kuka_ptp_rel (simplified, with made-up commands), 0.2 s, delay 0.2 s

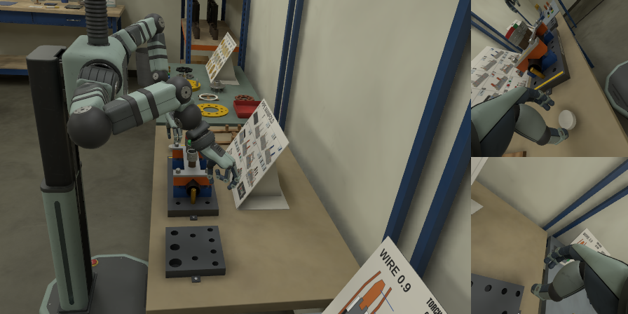R joints 170 90 26 125 84 23 -32, 408 -428 250, 0 0 -100, 90 -43 0, 40, tips 13 13 105, 20 66 106, 6 65 105, -9 34 55. L joints 124 59 -10 130 -14 6 -118, 293 248 55, 0 0 -100, -50 87 0, 45, tips 12 -11 105, 20 -68 106, 6 -69 105, -8 -34 55. Torso joints 819. Base. Camera 259 -1331 808, 17 87 -46, 98 -15 8

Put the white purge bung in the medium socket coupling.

R: PTP_REL {A1 -0.10, A2 -0.20, A3 -0.10, A4 -0.06, A5 -0.23, A6 -0.04, A7 0.03}
L: PTP_REL {A1 -0.05, A2 -0.03, A3 0.08, A4 -0.07, A5 0.03, A6 -0.05, A7 0.08}
L: GRIP(45.8)
